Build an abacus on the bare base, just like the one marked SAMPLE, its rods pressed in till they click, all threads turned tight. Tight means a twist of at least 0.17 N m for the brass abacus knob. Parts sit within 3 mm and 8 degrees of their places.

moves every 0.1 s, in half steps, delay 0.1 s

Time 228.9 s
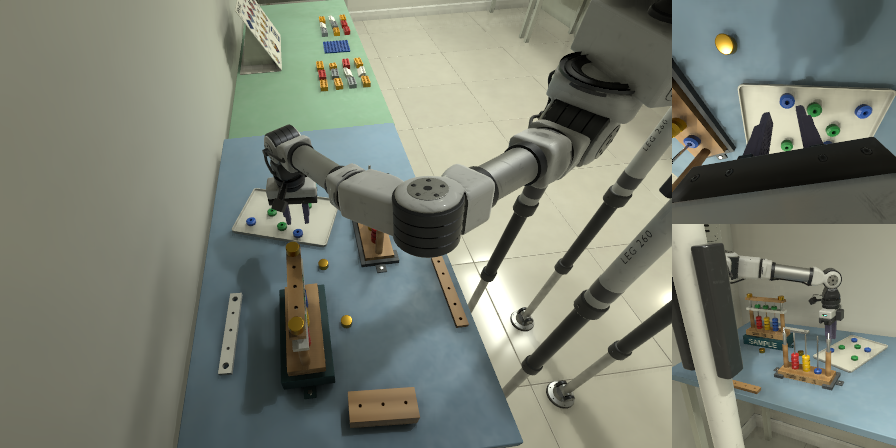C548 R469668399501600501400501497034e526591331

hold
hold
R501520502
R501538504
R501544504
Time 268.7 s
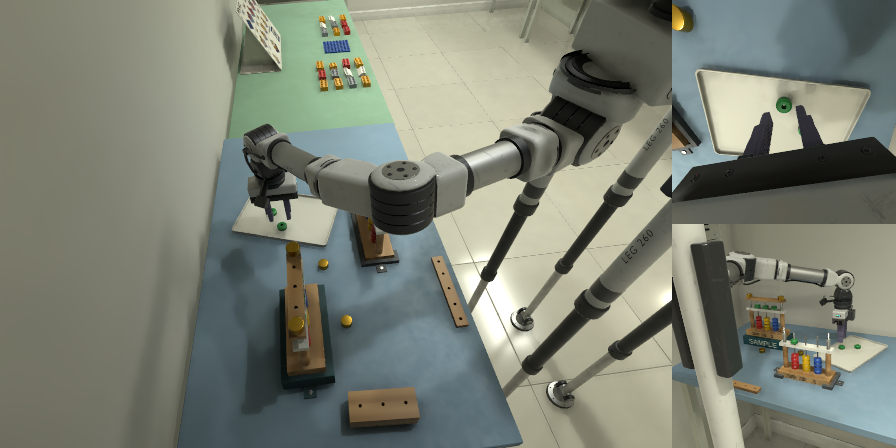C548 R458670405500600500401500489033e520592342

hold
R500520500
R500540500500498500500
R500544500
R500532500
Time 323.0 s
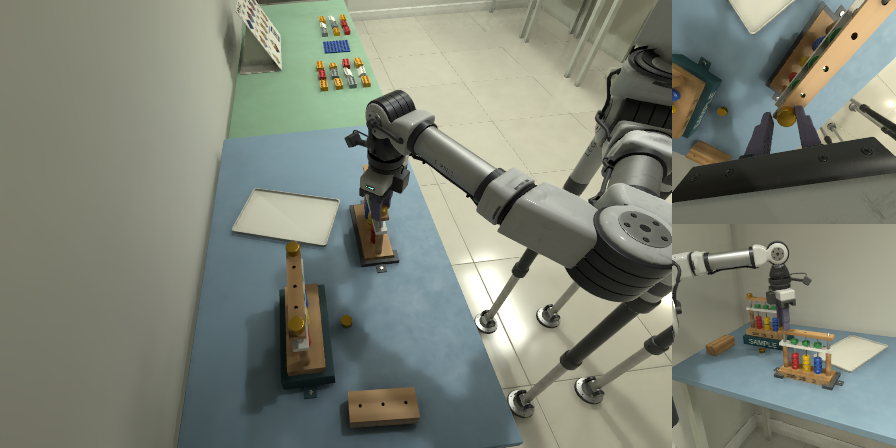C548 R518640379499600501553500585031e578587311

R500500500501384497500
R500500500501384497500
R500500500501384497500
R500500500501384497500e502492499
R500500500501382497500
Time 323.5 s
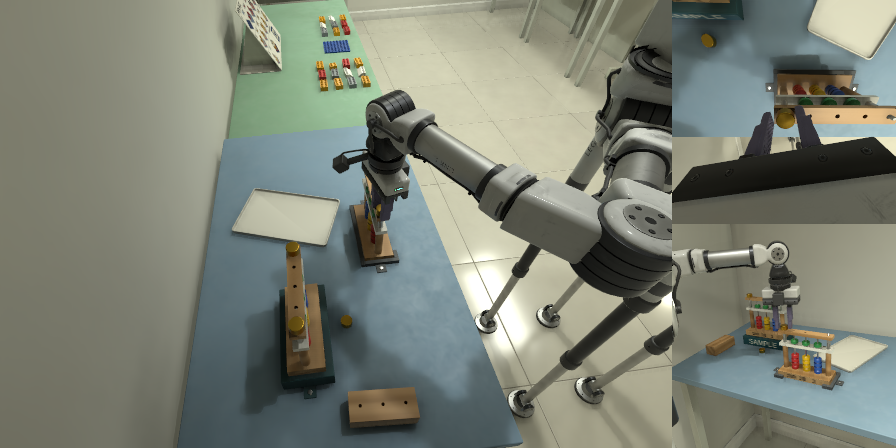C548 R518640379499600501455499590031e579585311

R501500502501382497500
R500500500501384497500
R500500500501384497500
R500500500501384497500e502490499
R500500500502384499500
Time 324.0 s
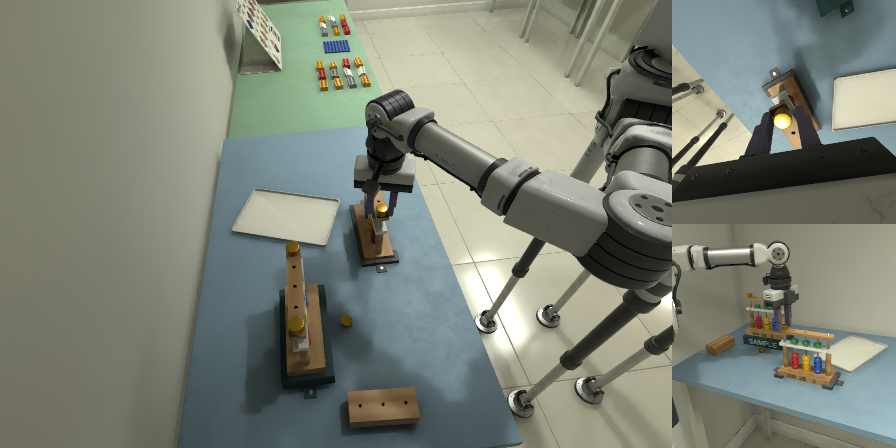C548 R518640379499600501400499506031e579581312

R500500500502384499500
R500500500501384497500
R500498500501384497500
R500500500501384497500
R500500500501382497500
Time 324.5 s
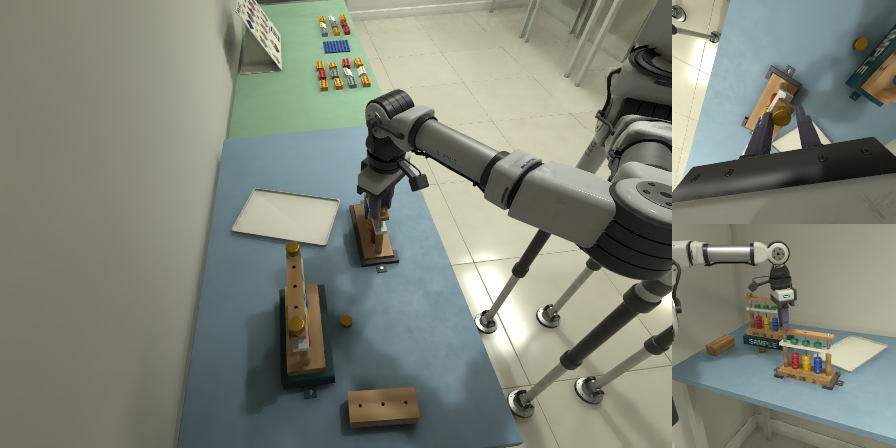C548 R518639379499600501444500417031e579577312

R500500500501382497500e503486501
R500500500502384499500
R500500500502384499500
R500500500501384497500
R500500500501384497500
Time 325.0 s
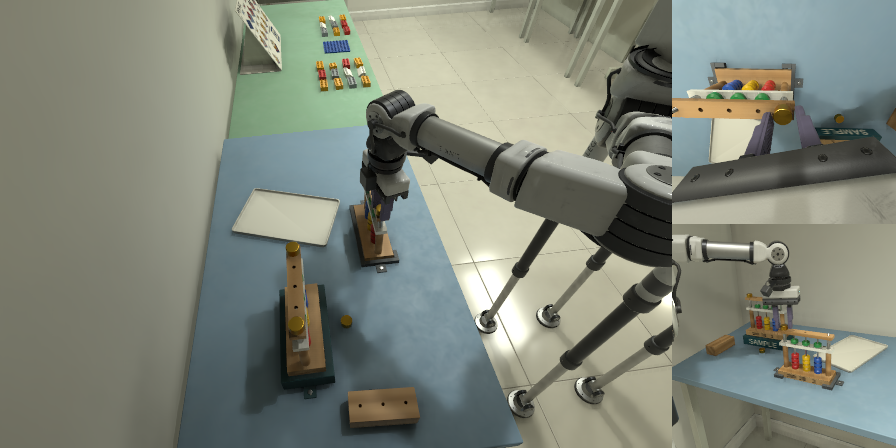C548 R518640379499600501544502410031e580572313

R500500500501384497500
R500500500501384497500
R501500502501384497500e501478508
R500498500501390497500
R500500500502430499500
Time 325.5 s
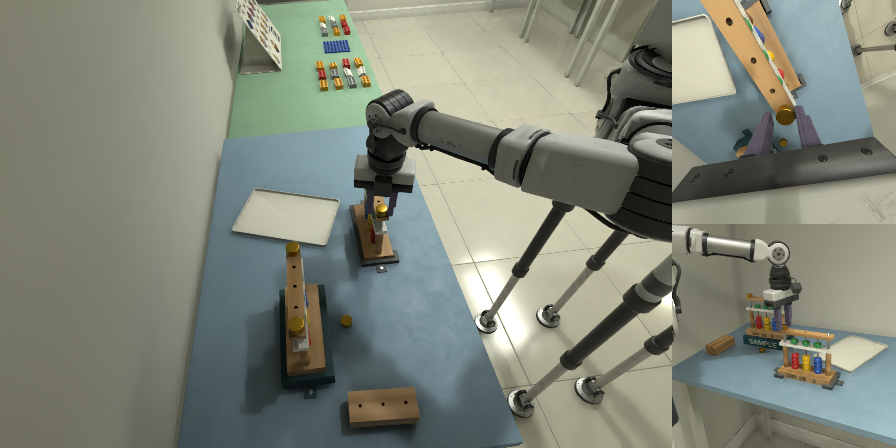C548 R518640379499600501600501492031e581565315

R500500500500472500500
hold
R500500500500500500484
hold
hold
hold
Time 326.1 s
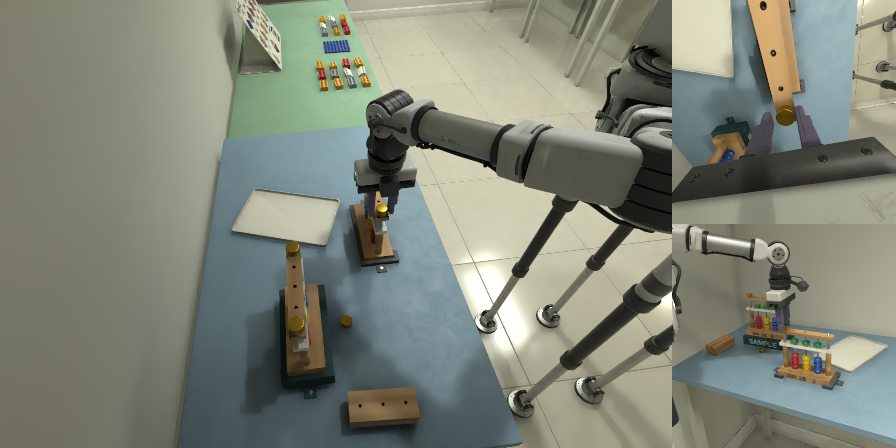C548 R518640379499600501599501514031e581563315

hold
hold
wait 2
R500500500500546500500
R500500500498592501500
R498500501499614503500
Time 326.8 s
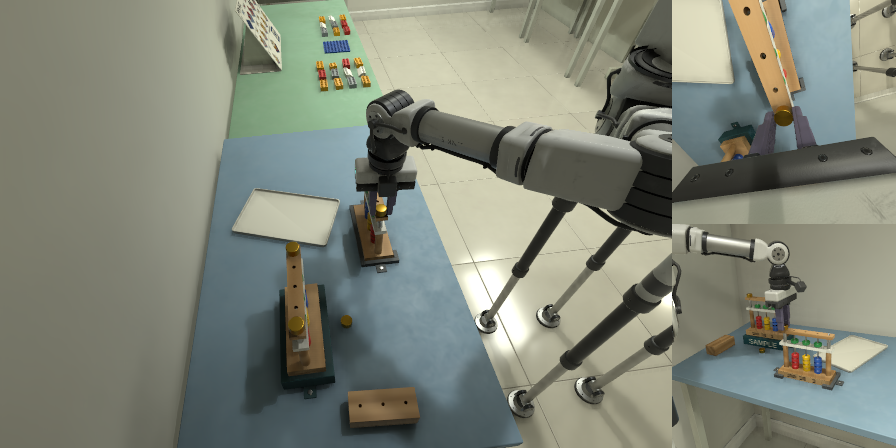C548 R518640379499600501600501493024e581564315

R498500501499614503500
R500500500499616503500
R499498498497616503500
R499498498497616503500
R499498498499614503500
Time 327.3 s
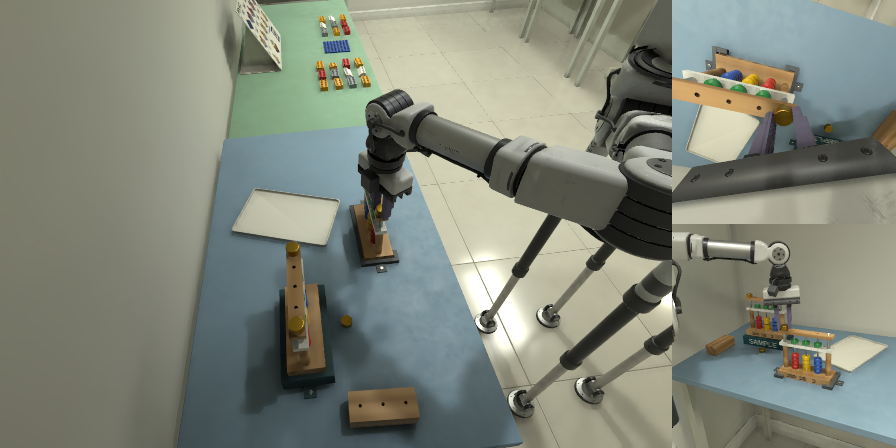C548 R518640379499600500545501411024e580570313

R499498498499614503500
R499498498499614503500
R499498498497616503500
R499498498497616503500
R499498496497616503500
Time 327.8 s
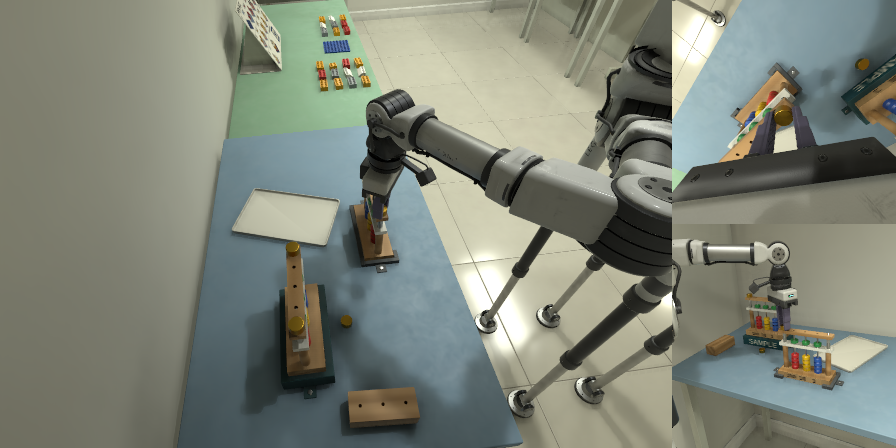C548 R518640380499600501446500416024e579576312

R499500496497614503500
R499500496497614503500
R499500496497614503500
R499500496498616505500
R499500496498616505500
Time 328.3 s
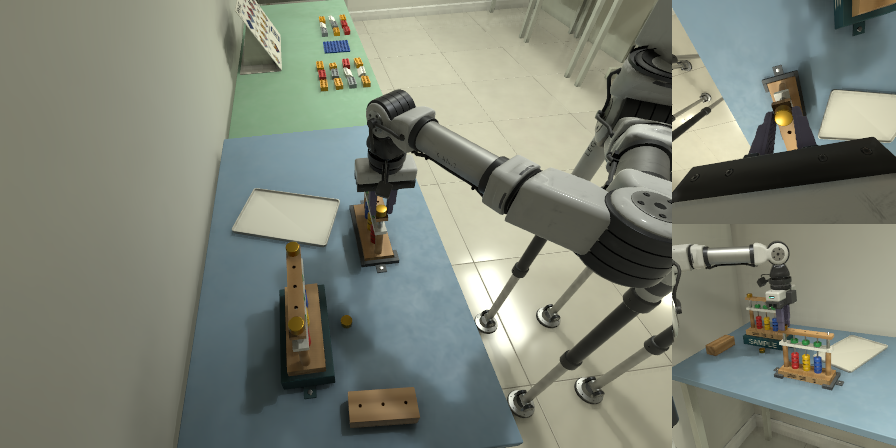C548 R518640380499600501400499502024e579580312

R497500497498616505500
R497500497498610505500
R497500497498588505500
R497500499499566503500
R497500499499554503500
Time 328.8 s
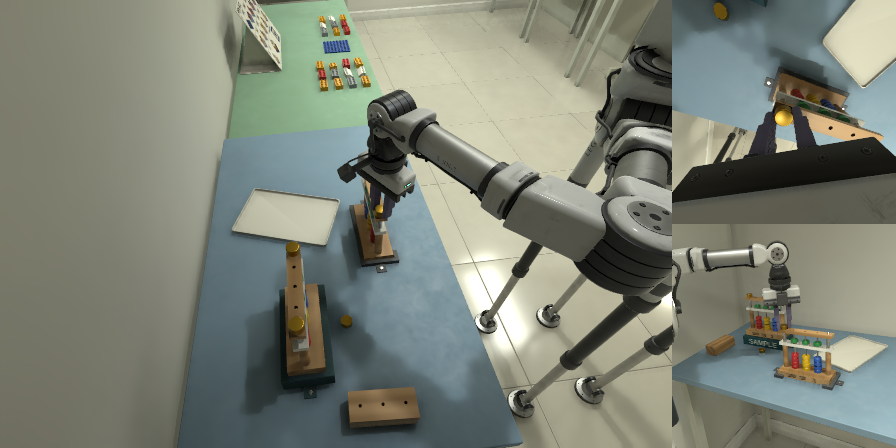C548 R518640379498600501441498581024e579583311

R499500498499550503500
R499500498499550503500
R500500500501550502500
R500500500500550500500
R499500498498548501500
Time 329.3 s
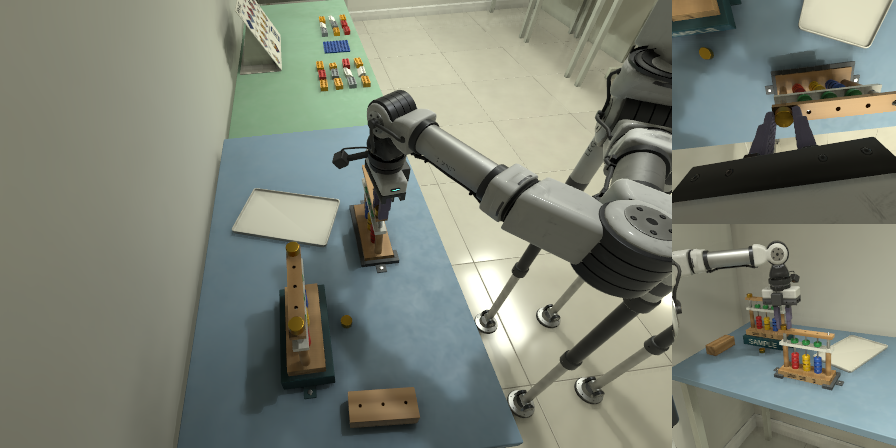C548 R518640379498600502482498598024e579585311

R501498497498538501500
R501500497500526500500
R500500500500518500500
R500498500500516500500
R500500500500500500500
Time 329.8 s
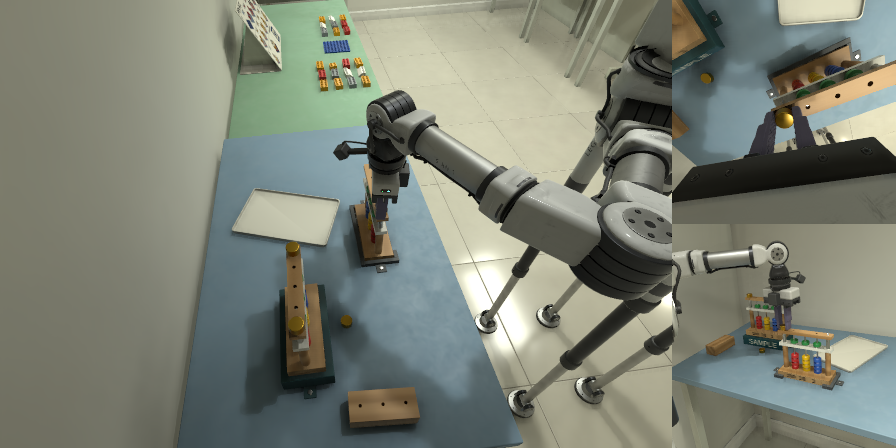C548 R518640379499600502508499600024e579586311

hold
hold
hold
hold
R500500500500530500500
R499500498500560500500
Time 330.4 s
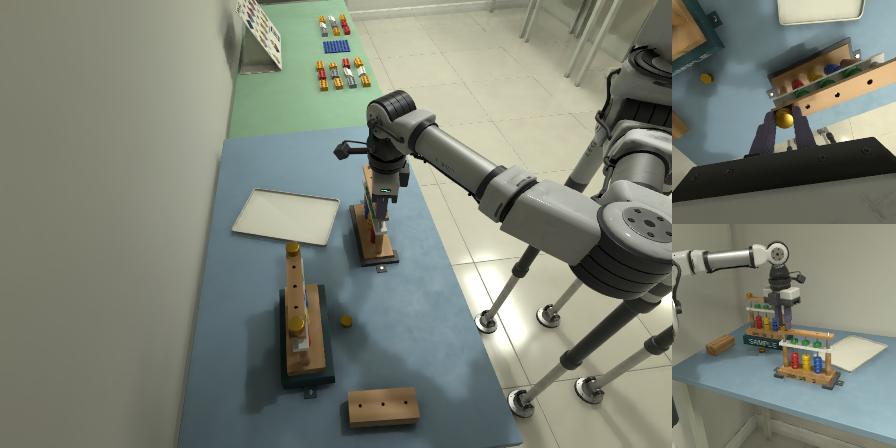C548 R518640379498600501509499600024e579586311

R499500498499576503500
R501500497499574503500
R501500497498548501500
R499500498498520501500
hold
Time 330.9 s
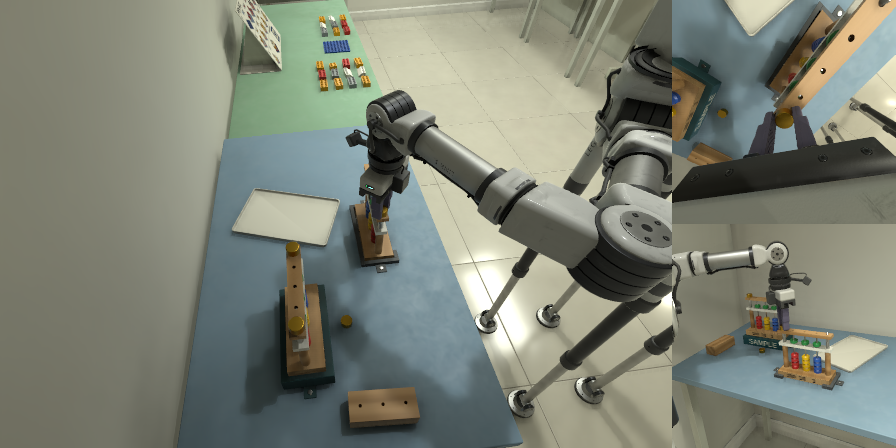C548 R518640379499600502557499582024e579587311

hold
R499500498500502500511
hold
hold
hold
hold
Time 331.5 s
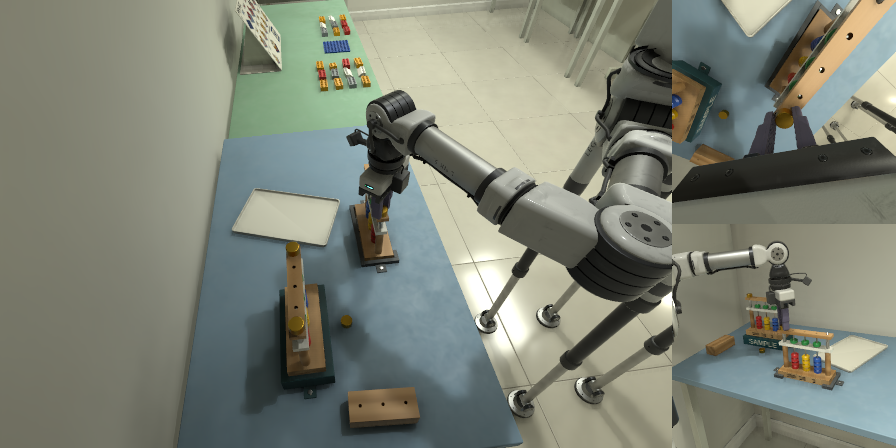C548 R518640380499600502559499581030e579587311

hold
R500496500500498500500
R499472498500496500500
R496450493500492500500
R487456473500484500500
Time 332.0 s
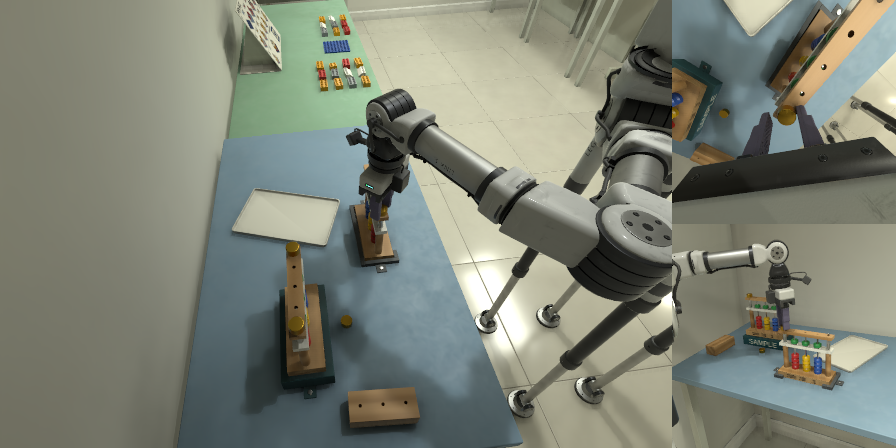C548 R518638379499600502558499582035e579586311

R476480447500476500500
R469514428499470498500
R467540422499466498500
R466554425500464500500
R467558429498464501500
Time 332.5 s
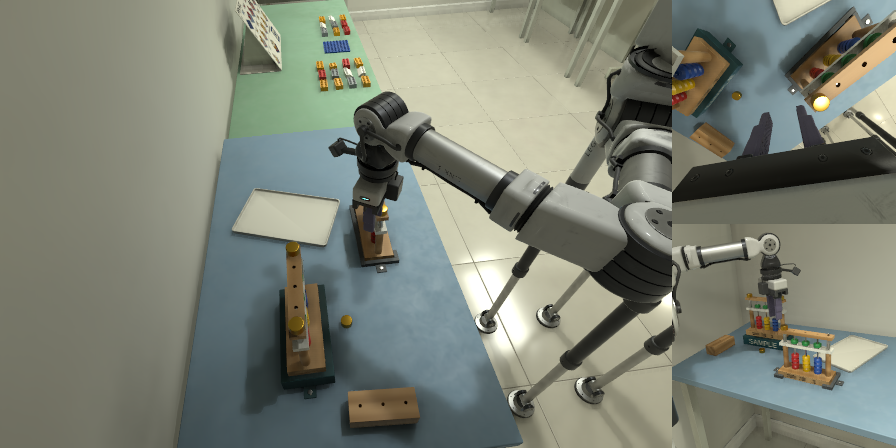C548 R512635366499600501538499592035e583585309

R468556431498464501500
R470558430499464498500
R470560432500464500500
R472566436500464500500
R473574439500464500500
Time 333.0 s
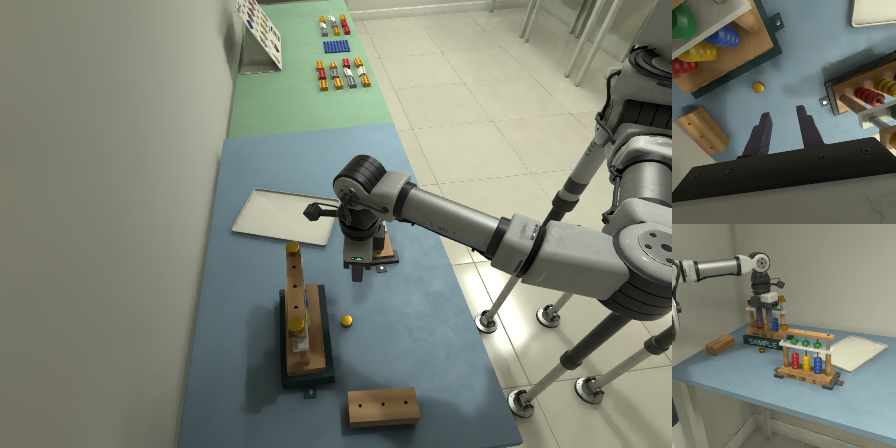C548 R504651347500600501507499600035e585592307

R476580449500466500500
R484574465498472501500
R492560482498480501500
R498534494
R499512498
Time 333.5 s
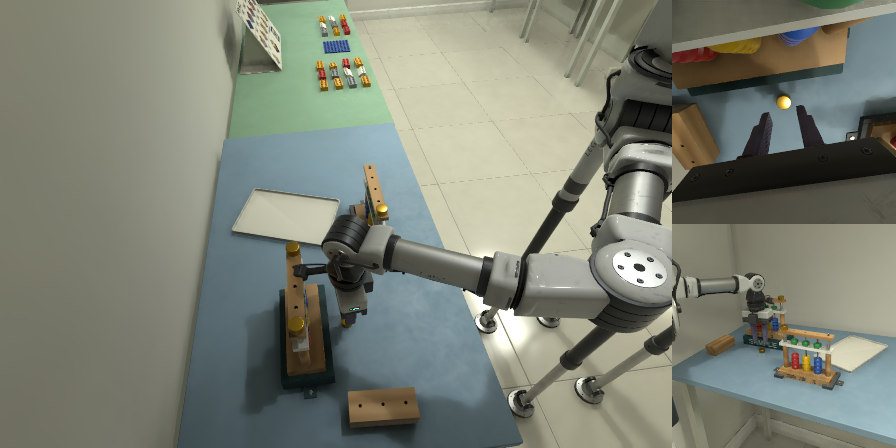C548 R499669336500600500480500598035e585601308

R500500500500500500500
hold
R500504500e499512503
R498524501e501518502
R498546501e498526505
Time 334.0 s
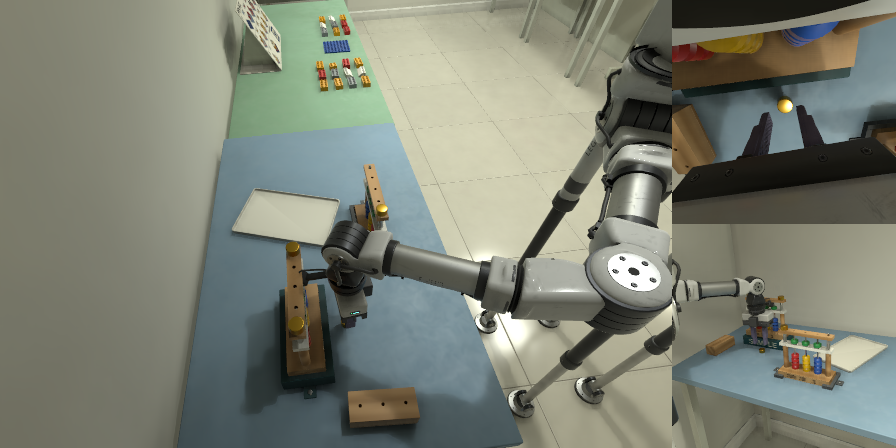C548 R499671336500600500479500598035e585602308

R498548501
R501534502
R501520502
hold
hold
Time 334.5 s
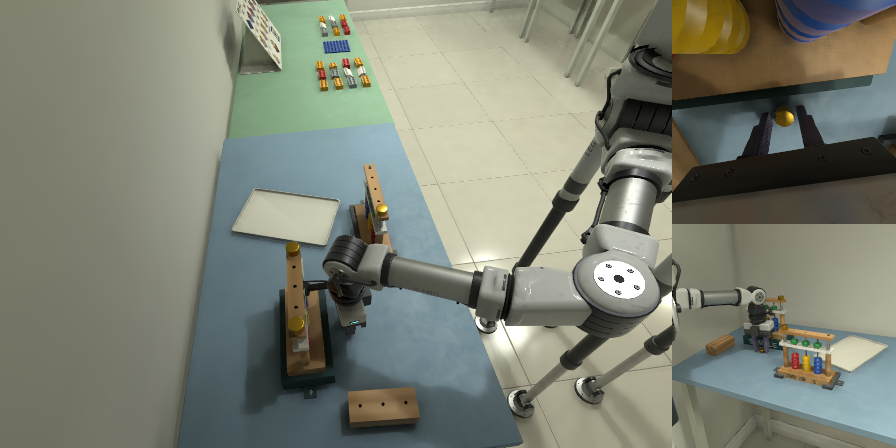C548 R499680336500600500479500598035e584607309

R500500500500500500480
hold
R500502500
hold
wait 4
R502476499500492500500
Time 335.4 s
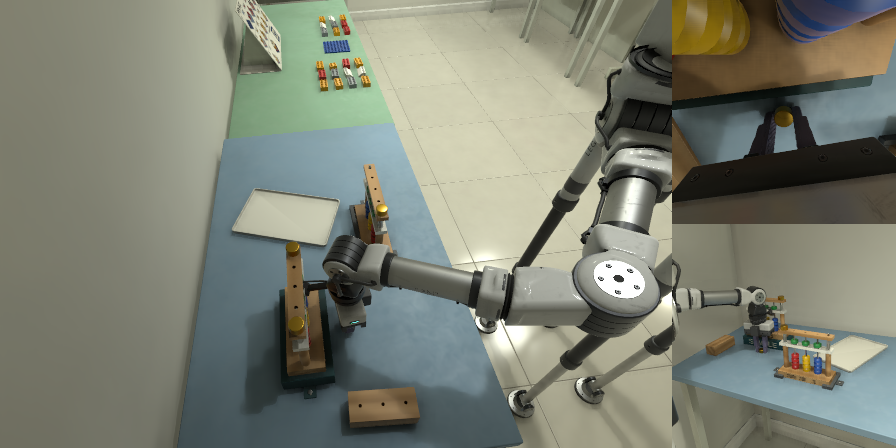C548 R499680336500600500479500598024e584607309

R504450501500484500500
R510436505500474500500
R519440513502466499500
R527446516502462499500
R532452519499462498500
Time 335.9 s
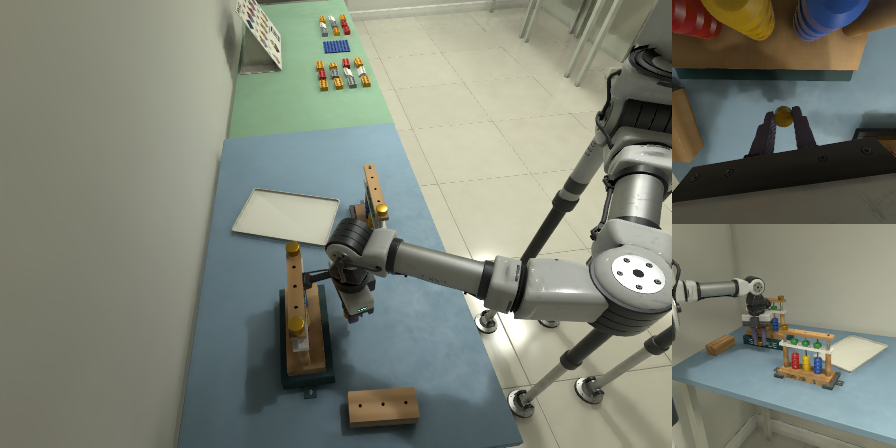C548 R501669337500600500462500593024e586602307

R536456519499460498500
R537460523500460500500
R539466523502460499500
R540468524501462497500e520496491
R540470524501460497500e518494492
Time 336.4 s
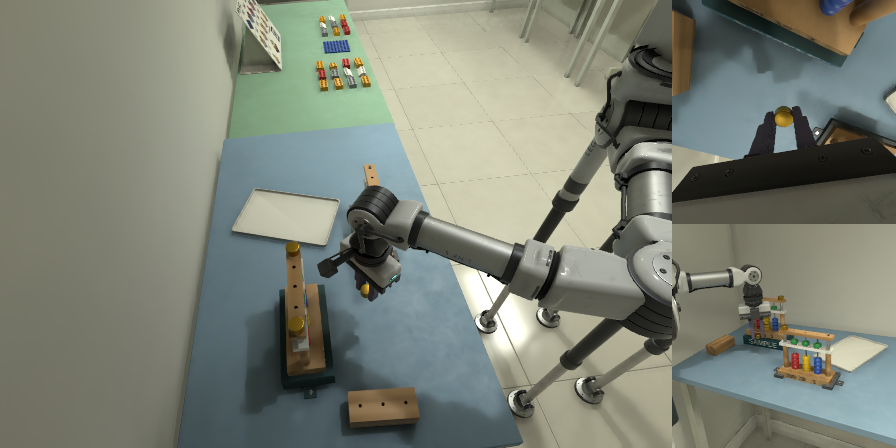C548 R510658343499600500432500573024e592596303

R538470525500460500500
R536472526500460500500
R531468530502462499500
R528468533501462497500
R524468532499460498500
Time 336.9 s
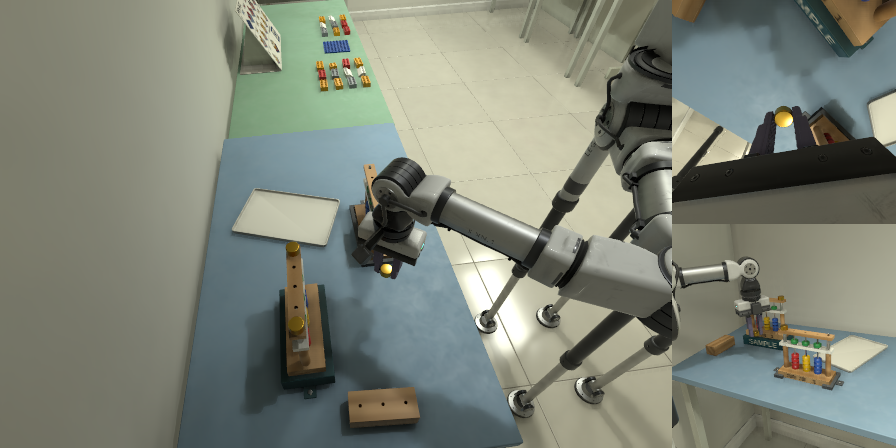C548 R520650350499600500411499545024e596593301

R520468533500460500500
R516466535502460499500
R513466538502462499500
R508466537500462500500
R507468538499460498500e480484509
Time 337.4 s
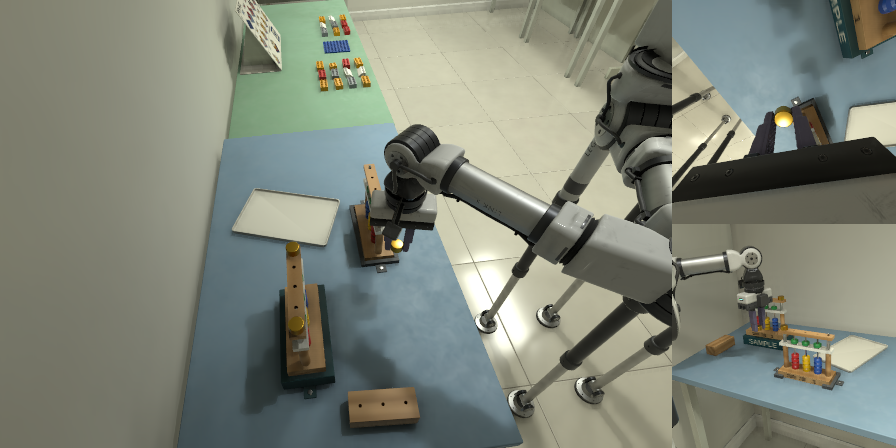C548 R525642359500600500401500511024e595588302

R504466537501460497500
R504468537502460499500
R502468537500460500500
R500466538500462500500
R498470537500464500500
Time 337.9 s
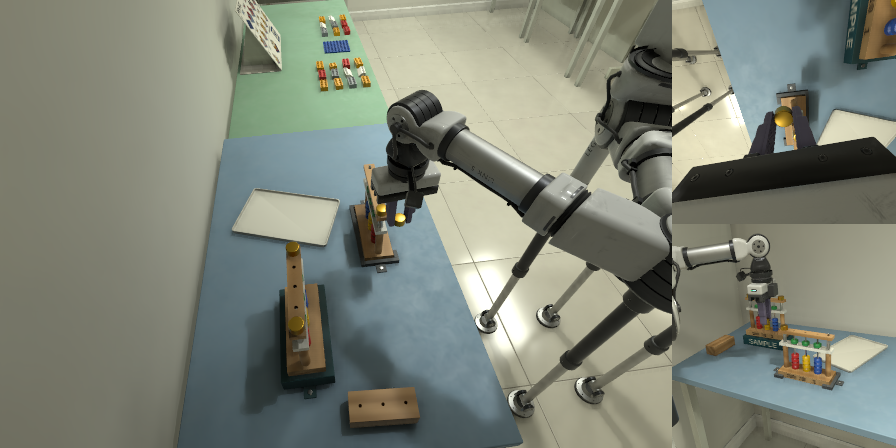C548 R526633368500600500403500475024e590583305

R497480522500476500500
hold
hold
hold
hold
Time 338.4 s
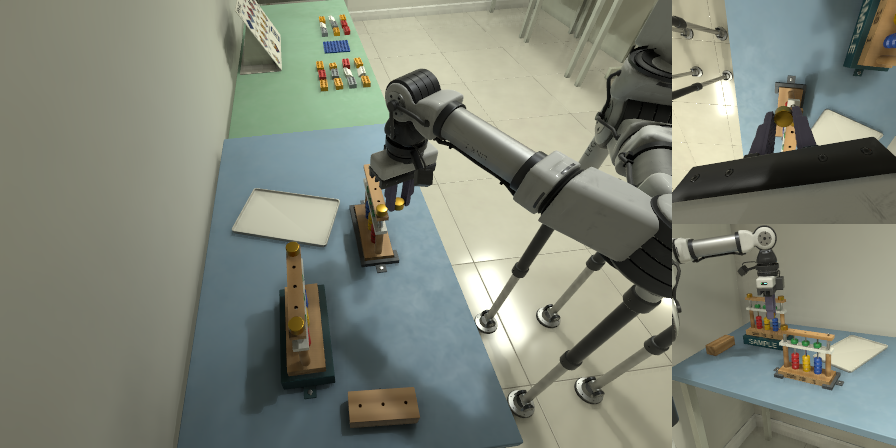C548 R525629373500600500409500459024e586579307

R499488515500484500500
R496474531500468500500
R492466539500462500500
R492468539502460499500
R492468539502460499500
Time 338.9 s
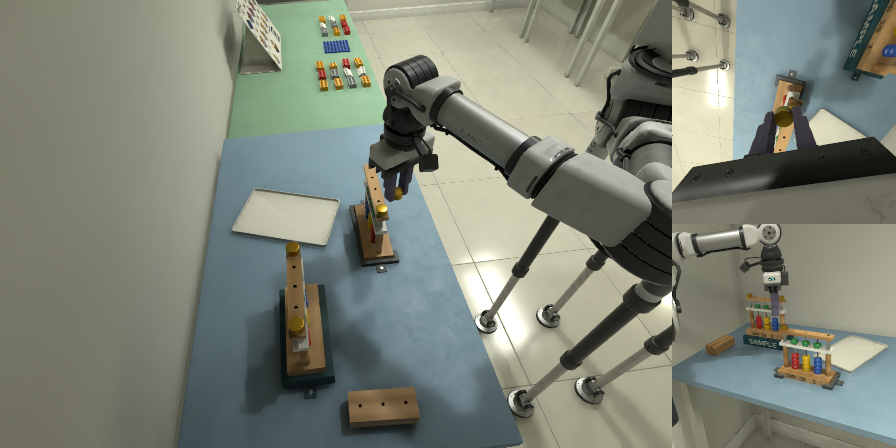C548 R524625378500600500418500443024e583575310

R492468539500460500500
R490468539500462500500
R490470539500462500500
R490470539500460500500
R490472539500460500500
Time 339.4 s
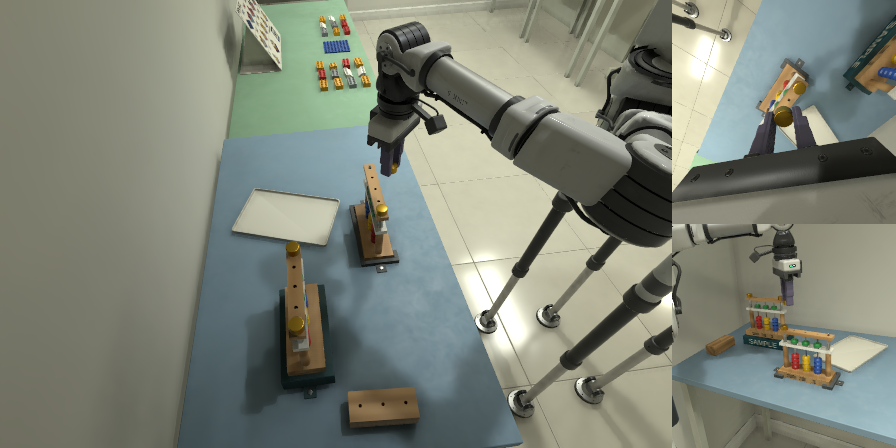C548 R522616388500600500443500418024e577567317

R489474542500462500500
R490476544502462499500
R488480546502460499500
R489484548500460500500e471484538
R488494551500462500500e460510537
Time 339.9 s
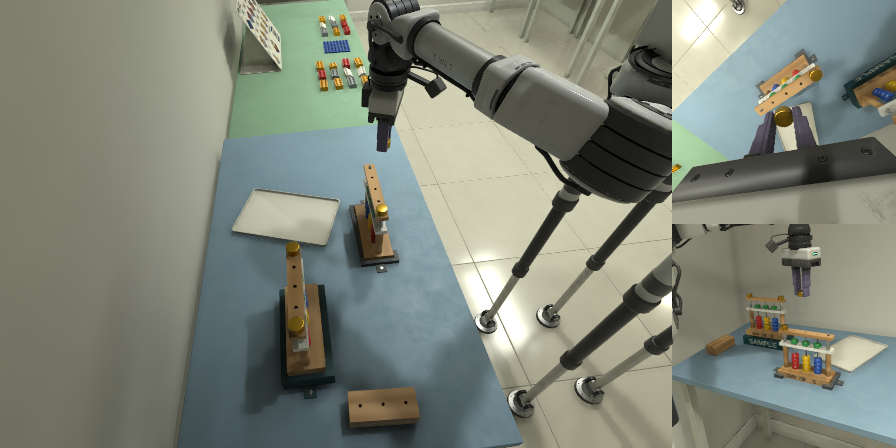C548 R519610399500600500476500403024e571559325

R488504551500462500500e459520535
R488520546500460500500
R489530542500460500500
R492542532500460500500
R493550523502460499500
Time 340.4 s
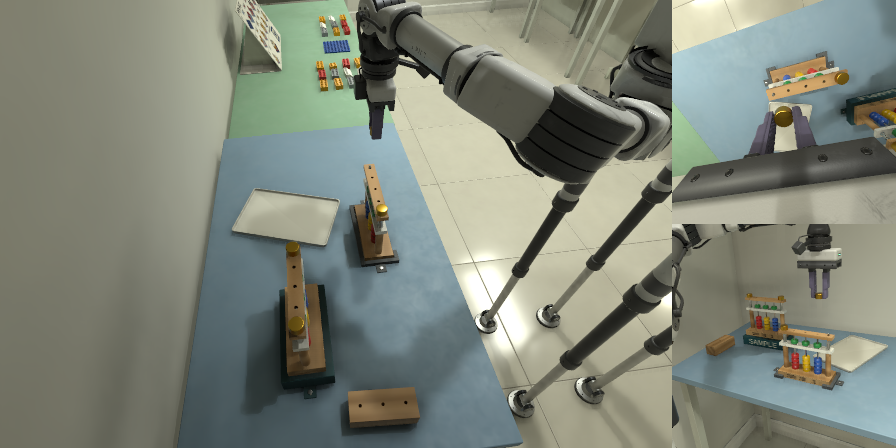C548 R516613412500600500511500401024e562561334

R495556516502462499500
R496558514500462500500
R499560509500460500500
R500560506500462500500
R499554503500468500500
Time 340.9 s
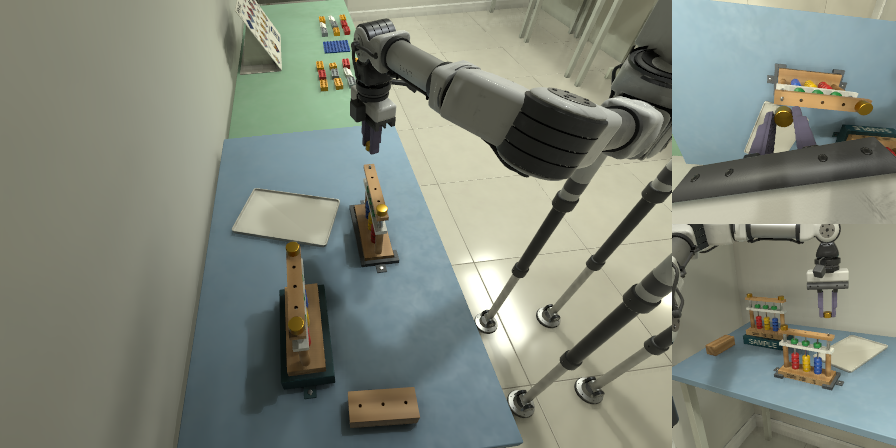C548 R515627416500600500545500411024e559563337

R498546501500478500500
R500526500500488500500
R501510502
hold
hold
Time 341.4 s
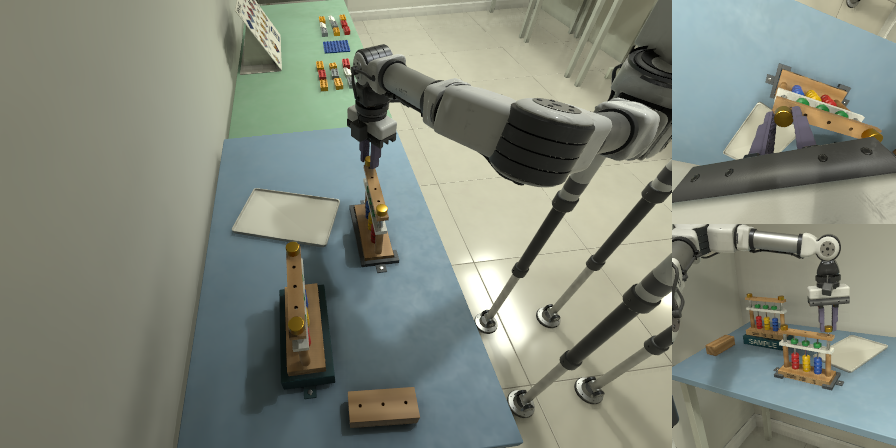C548 R514637416500600500560500420024e557566338

hold
hold
hold
R502498499
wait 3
R500508500
R498514501
R499516503
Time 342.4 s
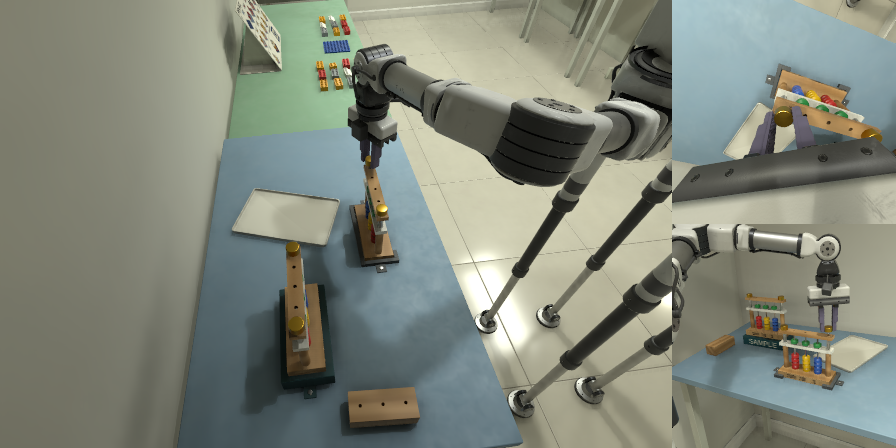C548 R515637416500600500560500420024e557566338

R500514500
hold
hold
R500502500500542500500
R499502498500586500500
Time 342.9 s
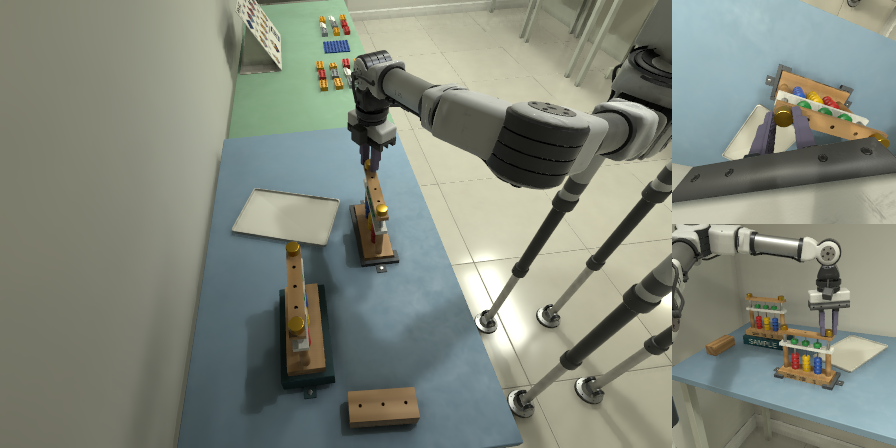C548 R515639417500600500560500420024e557567338

R499502498500606500500
R501502497501608502500
R501502497501608502500
R501502497499610503500
R499502496498610501500
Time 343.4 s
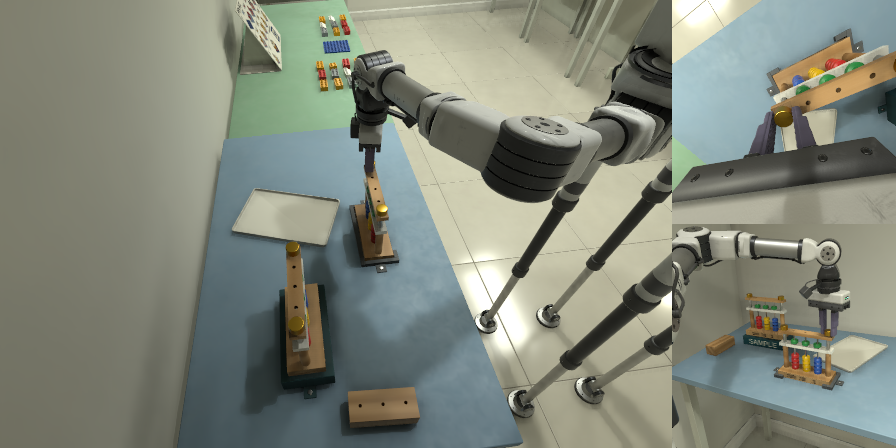C548 R515639417500600500478500402024e556572337

R499502496498608501500
R501502496498608501500
R501502496498610501500
R501502496498610501500
R501502496499608503500
